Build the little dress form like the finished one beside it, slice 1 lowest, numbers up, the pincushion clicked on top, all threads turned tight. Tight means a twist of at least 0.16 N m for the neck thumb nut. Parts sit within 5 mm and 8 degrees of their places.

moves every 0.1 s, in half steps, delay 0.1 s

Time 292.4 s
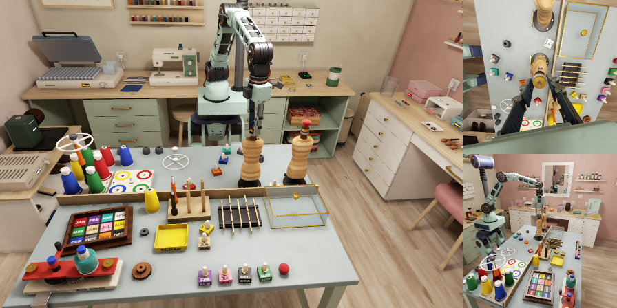C535 R527632488500600500551500414036e503548571

R500500500500398500500
R500500500500398500500e476502492
R498500499500396500500
R498500499500398500500
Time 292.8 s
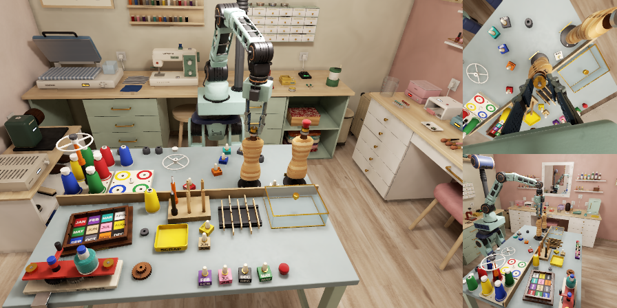C535 R527633488500600500597500475036e499548570

R502500501500396500500
R502500501500396500500
R500500500501396498500
R498500499500396500500
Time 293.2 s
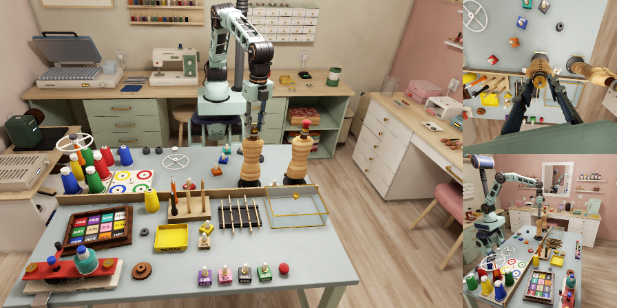C535 R527632488500600499586501551036e495548569

R500500500500396500500
R500500500500398500500
R500500500500398500500
R500500500500396500500
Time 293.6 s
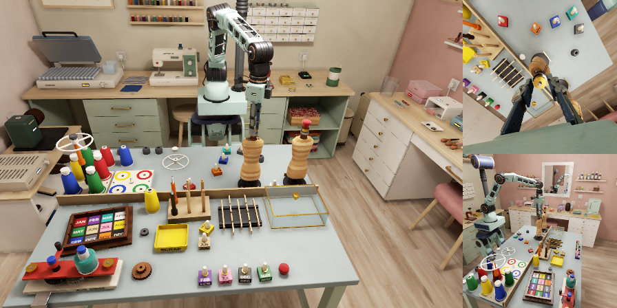C535 R527632488500600500525500597036e491549568

R500500500500398500500
R500500500500398500500
R500500500500398500500
R500500500500398500500
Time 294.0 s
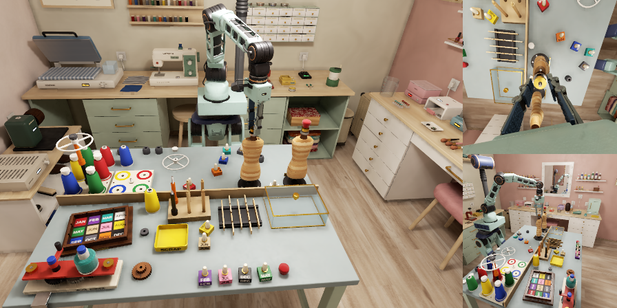C535 R527632488500600500449500586036e488550566

R500500500500406500500
R500500500500440500500
hold
hold
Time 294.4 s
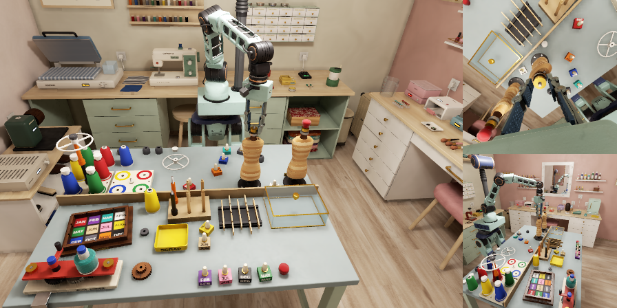C535 R527632488500600500408500538036e484551564

hold
R500500500500500500484
hold
hold
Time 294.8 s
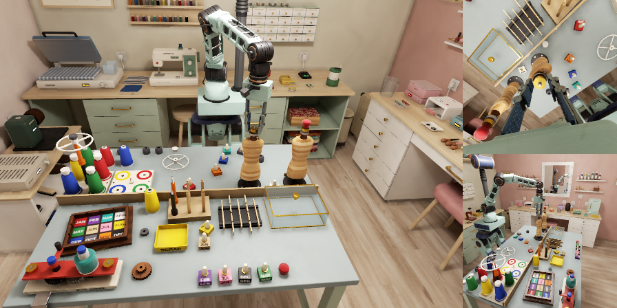C535 R527632488500600500407500537034e484551564

hold
hold
hold
R500500500500524500500
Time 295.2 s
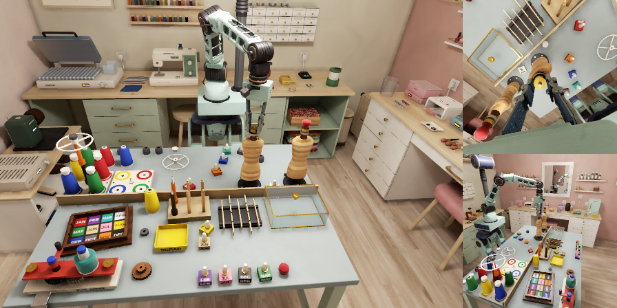C535 R527632488500600500407500537028e484551564

R500500500500566500500
R500500500500594500500
R500500500500602500500
R500500500500602500500
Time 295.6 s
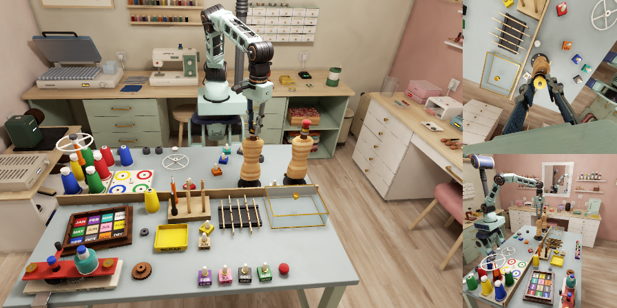C535 R527632488500600500438500578028e487550565

R500500500500602500500
R500500500500606500500
R501500498500602500500
R501500498500602500500
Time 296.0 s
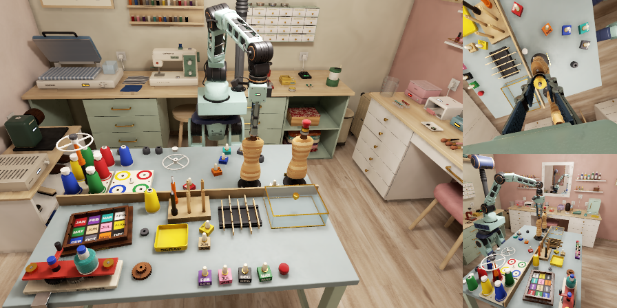C535 R527632488500600500511500599028e491549567

R501500498500604500500
R501500498500606500500
R501500498500606500500
R501500498500602500500
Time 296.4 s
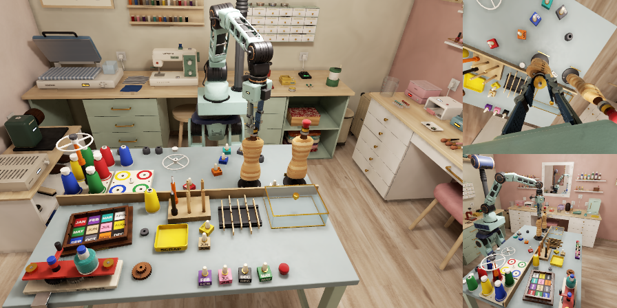C535 R527632488500600500578500562028e495548569

R501500498500604500500e511500502
R501500498500602500500
R499500497500604500500
R499500497500604500500
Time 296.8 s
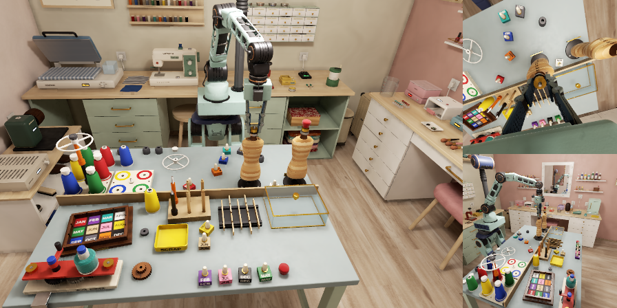C535 R527632488500600500599500489028e498548570

R499500497500602500500
R499500497499604502500
R499500497499604502500
R499500497500602500500
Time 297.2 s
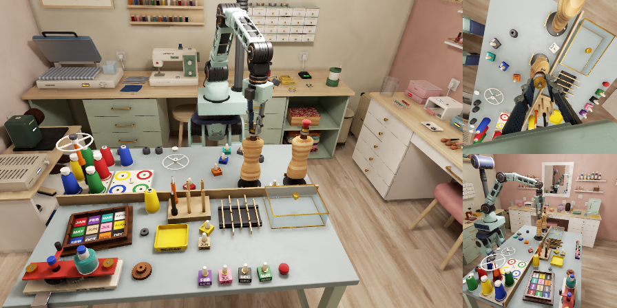C535 R527632488500600500562500421028e501548571

R498500499500602500500
R498500499502604501500
R498500499502602501500
R498500499501602503500
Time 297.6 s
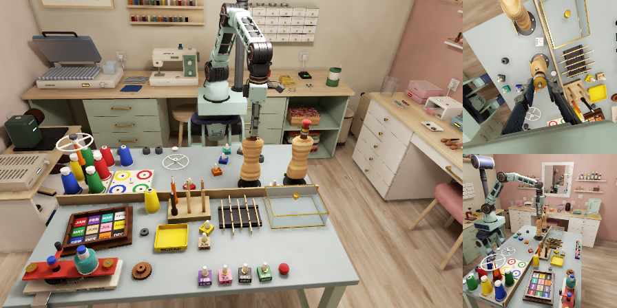C535 R527632488500600500489500401028e505548572

R498500499501604503500
R498500499500602500500
R500500500500606500500
R500500500500580500500
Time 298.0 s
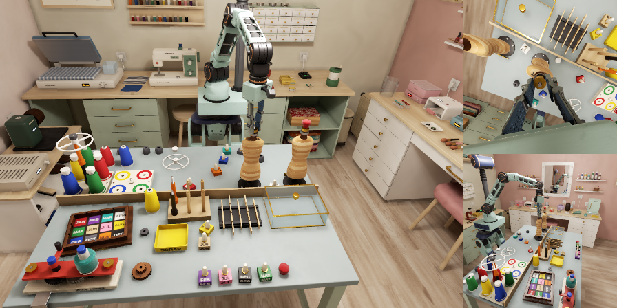C535 R527632488500600500422500438028e509549573

R500500500500538500500
hold
hold
R500500500500500500510
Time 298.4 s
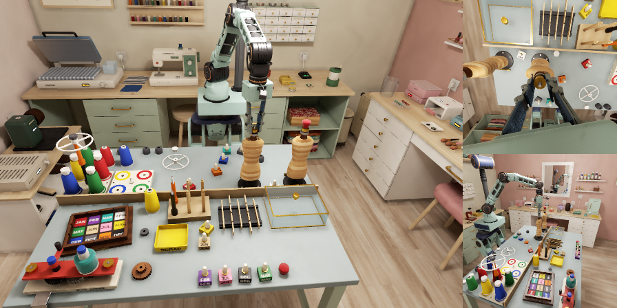C535 R527632488500600500408500461028e511549573

R500500500500500500508
hold
hold
R500500500500492500500
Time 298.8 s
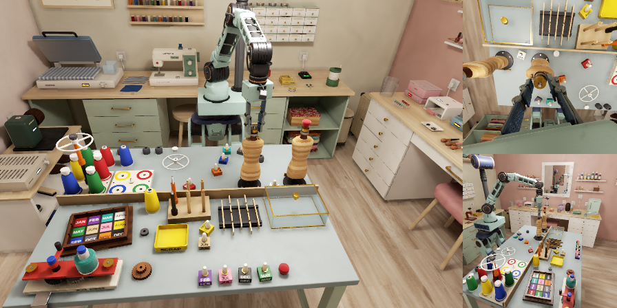C535 R527632488500600500408500461037e511549573

R500500500500456500500
R500500500500418500500
R499498502500400500500
R500498500500396500500
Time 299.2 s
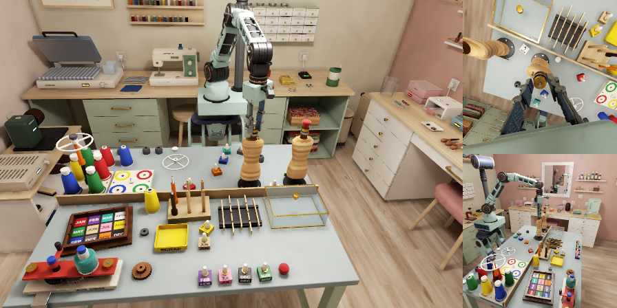C535 R527632488500600500432500426036e509549573

R500500500500398500500
R500502500500398500500
R500500500500396500500
R500500500500396500500
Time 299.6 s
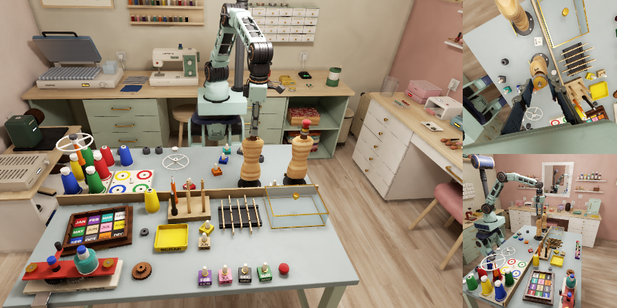C535 R527632488499600500504500400036e506548572

R500500500501398498500
R499500502501398498500
R500500500500398500500
R500500500500396500500
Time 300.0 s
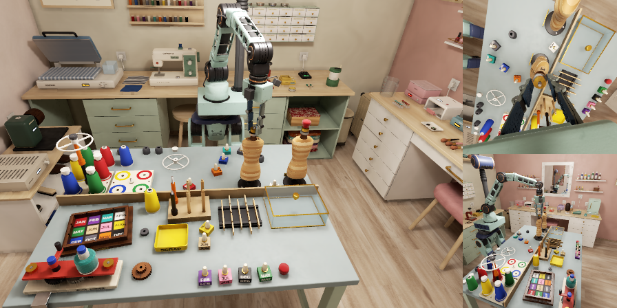C535 R527632488500600500573500432036e502548571

R500500500500396500500
R498500499500398500500
R500500500500396500500
R500500500500394500500
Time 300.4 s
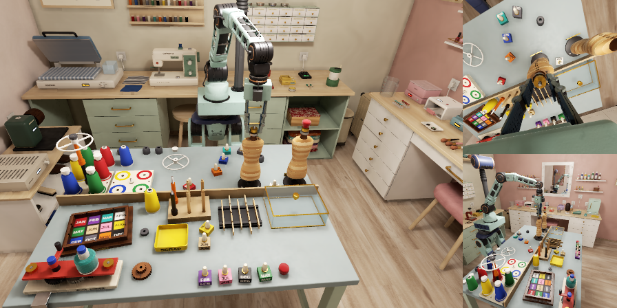C535 R527632488500600500600500503036e499548570

R500500500500396500500e475502491
R500500500500398500500
R498500499500398500500
R500500500500396500500
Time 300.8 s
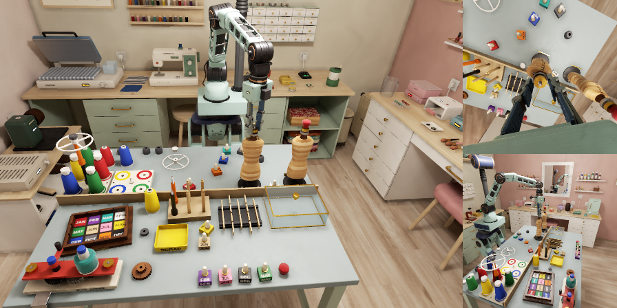C535 R527632488500600499568501573036e494548569

R500500500500396500500
R500500500502398501500
R500500500502398501500
R500500500500396500500
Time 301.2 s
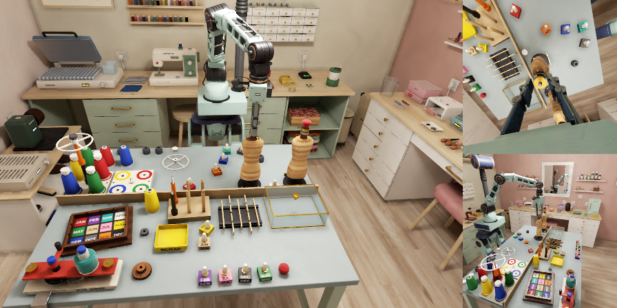C535 R527632488499600500496500600036e490549567

R500500500501396498500
R500500500501396498500
R500500500500398500500
R500500500500404500500
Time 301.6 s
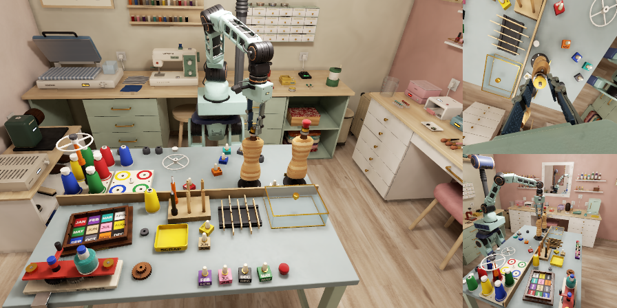C535 R527632488500600500426500568036e486551565

R500500500500442500500
R498500499500478500500
hold
hold
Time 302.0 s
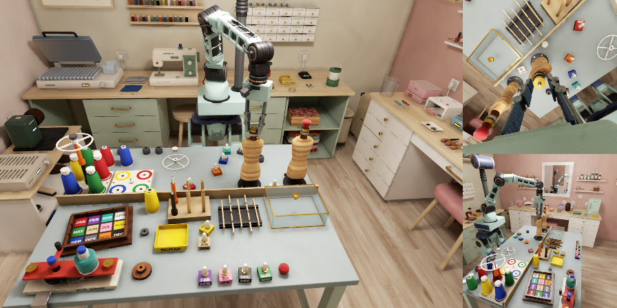C535 R527632488500600500407500536036e484552564

R500500500500502500483
hold
hold
hold
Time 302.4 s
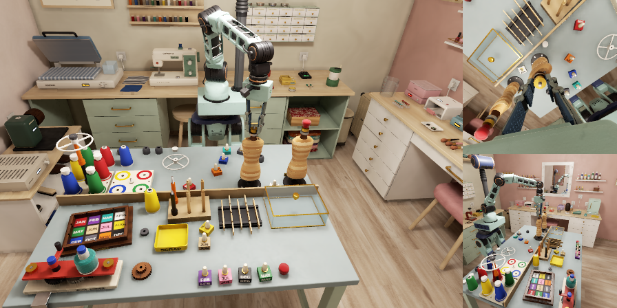C535 R527632488500600500407500537029e484552564

hold
hold
R500500500500508500500
R500500500500544500500
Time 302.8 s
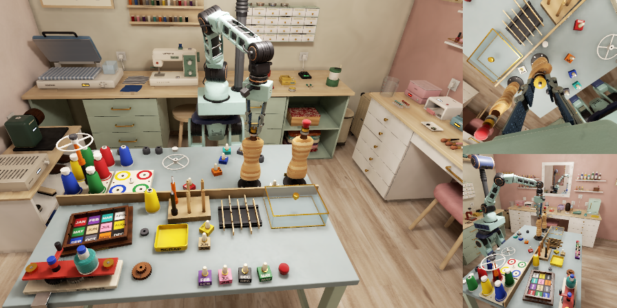C535 R527632488500600500407500538028e484552564

R500500500500582500500
R500500500500598500500
R500500500500604500500
R500500500500604500500
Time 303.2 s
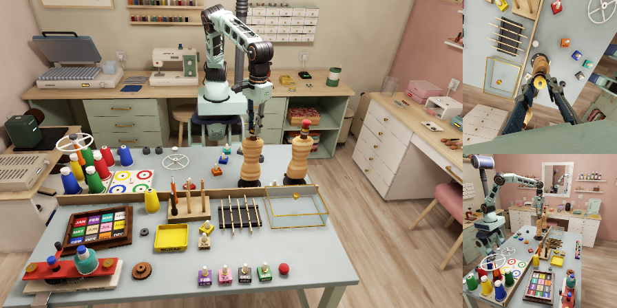C535 R527632488500600500446500584028e487551565

R500500500499604502500
R500500500499602502500
R501500498500602500500
R501500498500602500500
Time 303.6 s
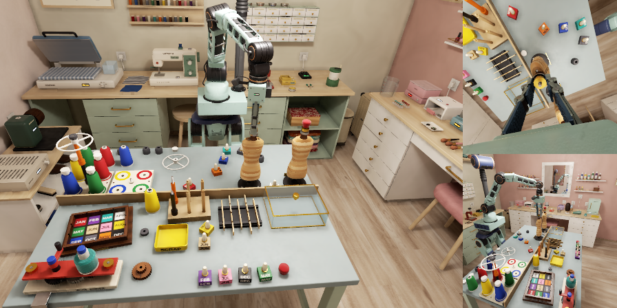C535 R527632488500600500521500598028e491549567

R501500498500604500500
R501500498500604500500
R501500498499602502500
R501500498499602502500
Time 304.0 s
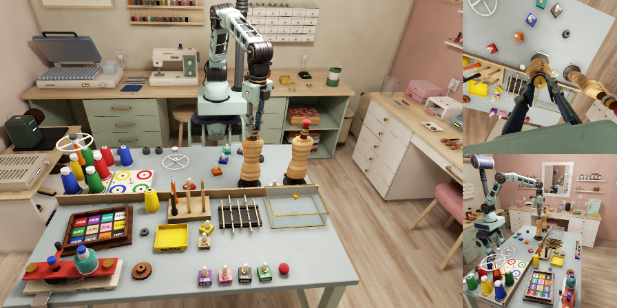C535 R527632488500600500584500554028e495548569

R501500498500604500500
R499500497500604500500
R499500497499602502500
R499500497499602502500
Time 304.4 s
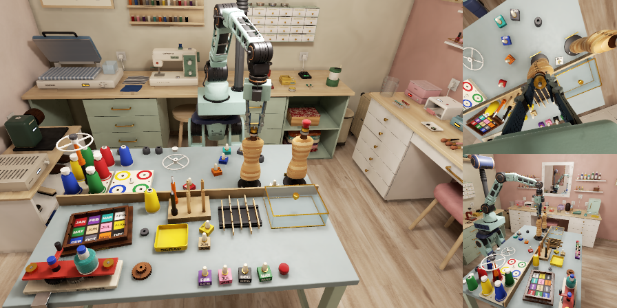C535 R527632488500600500598500479028e499548570

R499500497499604502500
R499500497499602502500
R499500497500604500500
R498500499500604500500
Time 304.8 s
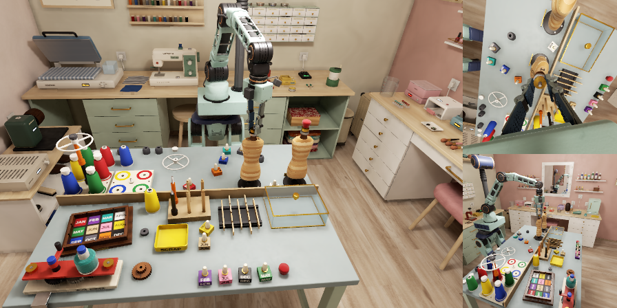C535 R527632488500600500555500416028e502548572

R498500499502604501500
R498500499502602501500
R498500499501602503500
R498500499501604503500e511502502
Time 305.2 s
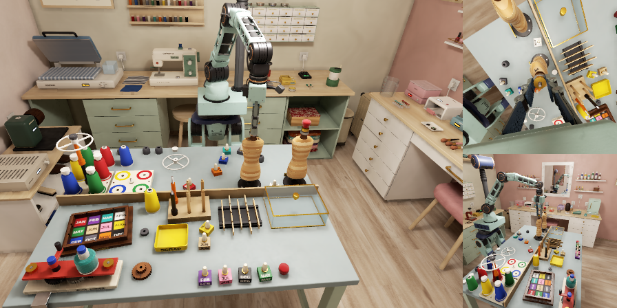C535 R527632488500600500479500402028e506548573

R498500499500602500500
R497500501500604500500
R499500502500598500500
R499500502502562501500
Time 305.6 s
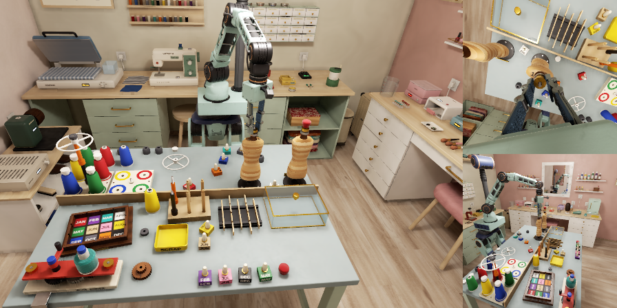C535 R527632488500600500417500445028e509548573

hold
hold
R499500502500500500500
hold
R499500502500500500510
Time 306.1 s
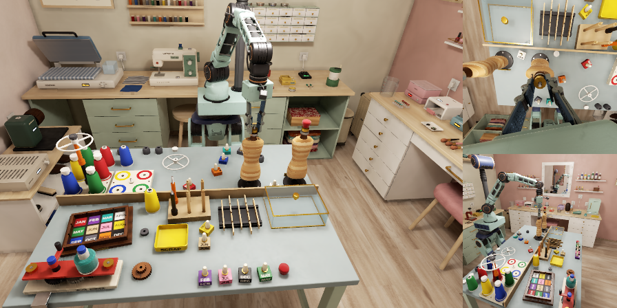C535 R527632488500600500408500460028e510549573

R499500502500500500508
hold
hold
R501500498500492500500
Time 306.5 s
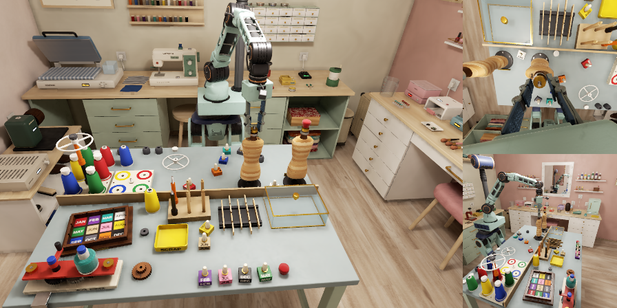C535 R527632488500600500408500461036e510549574

R501500498500456500500
R500500500500416500500
R500500500500398500500
R500500500500398500500
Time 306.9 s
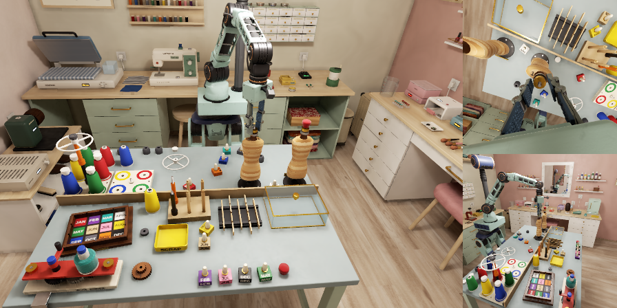C535 R527632488500600500433500426036e509548573

R500500500500398500500
R500500500500394500500
R500500500501398498500
R500500500501398498500
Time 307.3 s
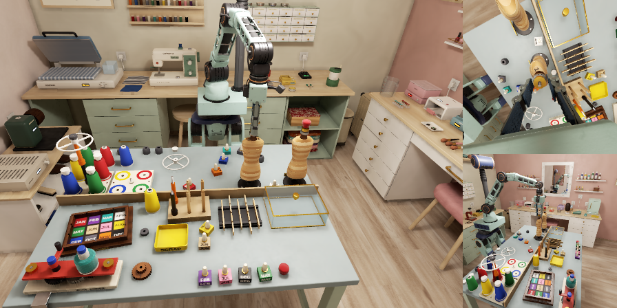C535 R527633488499600500504500400036e505548572

R500500500500396500500
R500498500500396500500
R500498500500396500500
R500500500500398500500
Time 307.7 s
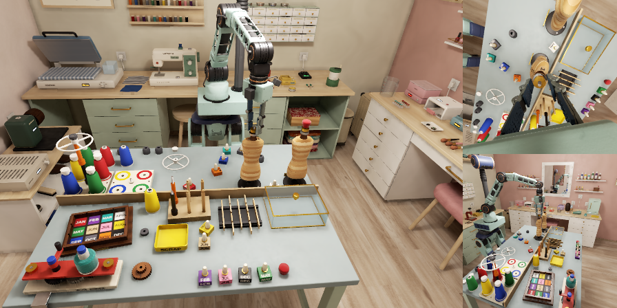C535 R527632488499600500574500432036e502548571

R500500500500396500500
R500500500501396498500
R500500500501398498500
R500500500500398500500
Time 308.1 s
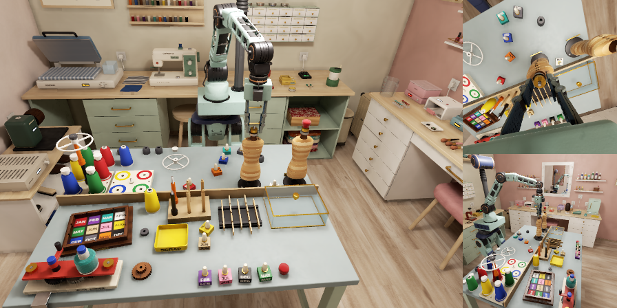C535 R527632488500600500600500504036e498548570

R499500502500396500500
R499502502500396500500
R500502500500396500500
R500500500500398500500
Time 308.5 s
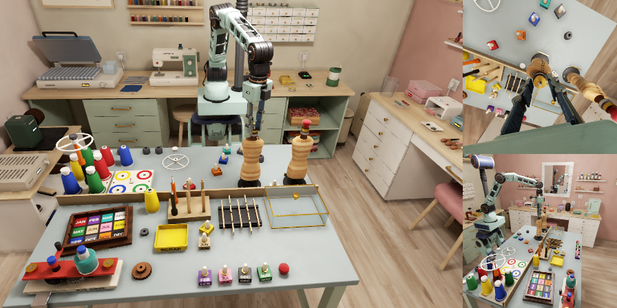C535 R527632488500600500567500574036e494548569

R500498500500398500500
R500500500500398500500
R501500498500394500500
R500500500500404500500
